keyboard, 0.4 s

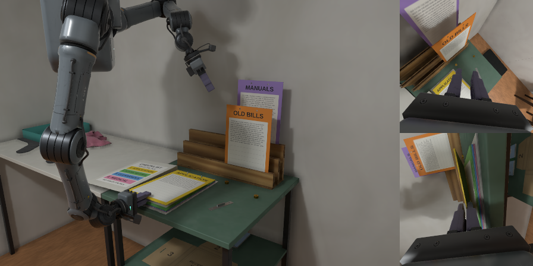R -213 562 1139, 58 6 81, -4 100 -5, 9. L 39 169 1303, 49 87 -8, 1 -10 -100, 24. Base. Camera 595, 0 26 96, 100 1 0

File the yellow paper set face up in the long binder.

R> a6 s9 z8
